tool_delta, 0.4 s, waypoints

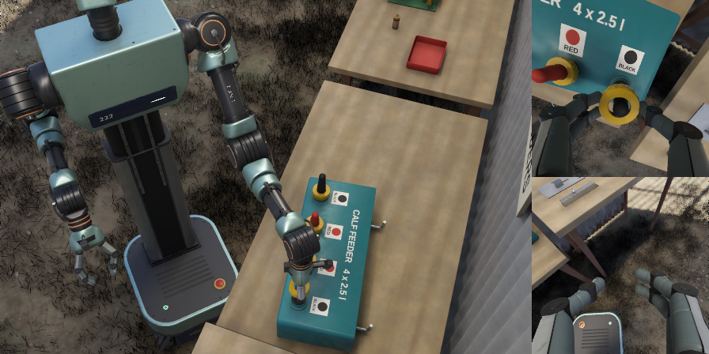R -494 1454 723, 27 77 -59, -91 0 -41, 42, tips 0 -31 146, 12 29 147, -12 29 147. L 51 1454 681, 0 100 0, 3 0 -100, 46, tips 0 31 145, 12 -32 146, -12 -32 146. Base. Camera 1685, -2 81 58, 100 3 0

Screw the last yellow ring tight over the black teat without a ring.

R500500500t500500500i500500500m500501500 L500501540500500500485t500473491i500521495m500520495 B500500500
